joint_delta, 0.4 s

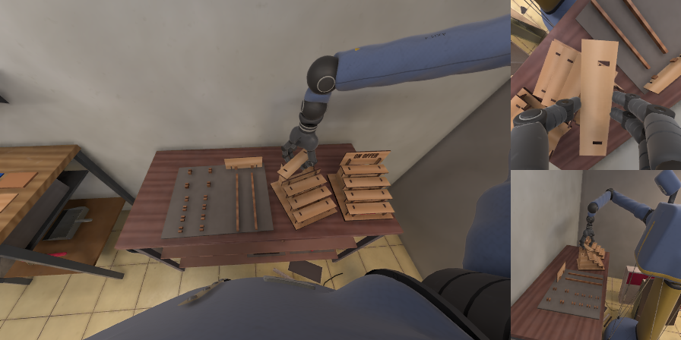R joints 110 44 -115 127 -72 4 127, 612 -213 235, 2 1 -100, 73 68 3, 48, tips 0 -35 176, 15 35 178, -15 35 178. Torso joints 799. Camera 133 -11 788, 62 -3 -78, -5 -100 0

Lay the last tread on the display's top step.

R473529479492509456674485t500513496i500489498m500489498
